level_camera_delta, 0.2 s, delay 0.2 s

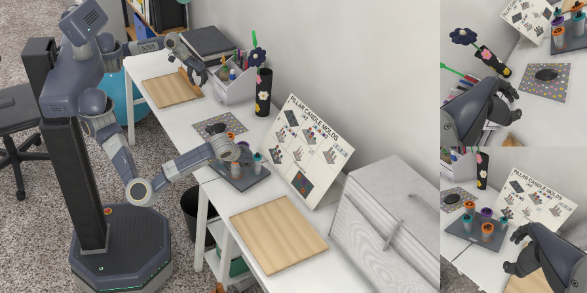R 45 1121 1213, -15 97 21, 80 0 59, 48, tips 15 15 124, 24 78 125, 7 79 125, -10 40 66, -22 40 59. L -124 1147 1822, 1 100 -2, -97 2 23, 21, tips 15 -29 125, 24 -65 125, 6 -65 126, -10 -40 66, -21 -39 59. Base. Camera 1323, -1 65 76, 100 1 0

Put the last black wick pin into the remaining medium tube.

R500500500500500500499t500500500i500500500m500500500r500500500l500500500 L472497597501486501501t500501500i500499500m500500500r500500500l499500500 B500500500
